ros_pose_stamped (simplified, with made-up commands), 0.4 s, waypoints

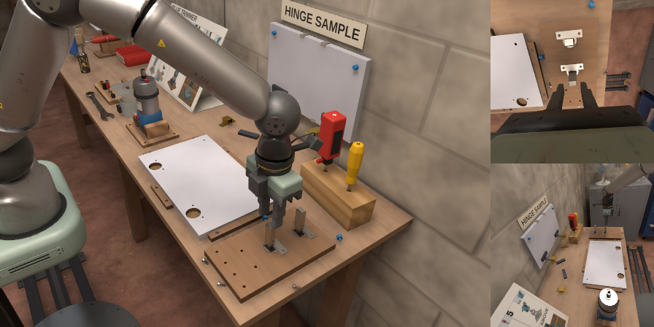R 441 -362 109, 1 0 -100, 0 -100 0, 32. Camera 90 -778 624, 46 67 -58, 83 -56 1
pose: {position: {x: 0.4411, y: -0.3618, z: 0.1095}, orientation: {x: -1.000, y: 0.000, z: -0.004, w: 0.000}}
gripper: {position: 0.0319}

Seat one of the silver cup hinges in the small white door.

pose: {position: {x: 0.4421, y: -0.3631, z: 0.0709}, orientation: {x: -1.000, y: 0.000, z: -0.004, w: 0.000}}
